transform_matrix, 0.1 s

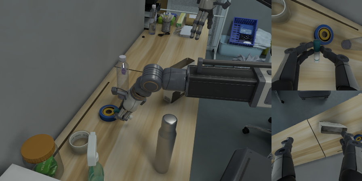R 588 18 304, 0 0 -100, 0 100 0, 126, tips 0 -75 146, 12 74 147, -12 74 147. L 687 433 73, 52 1 -85, 48 -83 28, 12, tips 0 15 145, 12 -15 146, -12 -14 147. Camera 278 878 628, 48 -64 -60, -78 -62 3
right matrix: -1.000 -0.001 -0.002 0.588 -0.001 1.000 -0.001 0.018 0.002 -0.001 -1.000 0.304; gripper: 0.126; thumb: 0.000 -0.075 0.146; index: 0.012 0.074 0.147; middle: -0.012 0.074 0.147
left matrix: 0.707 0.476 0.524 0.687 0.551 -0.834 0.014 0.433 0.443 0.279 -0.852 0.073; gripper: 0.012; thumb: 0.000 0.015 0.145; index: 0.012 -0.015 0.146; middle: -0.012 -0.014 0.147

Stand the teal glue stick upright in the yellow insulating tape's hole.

right matrix: -1.000 -0.001 -0.001 0.588 -0.001 1.000 -0.001 0.018 0.001 -0.001 -1.000 0.304
left matrix: 0.628 0.339 0.700 0.708 0.425 -0.903 0.056 0.424 0.652 0.263 -0.712 0.077; gripper: 0.001; thumb: 0.000 -0.002 0.138; index: 0.012 -0.002 0.141; middle: -0.012 0.001 0.141
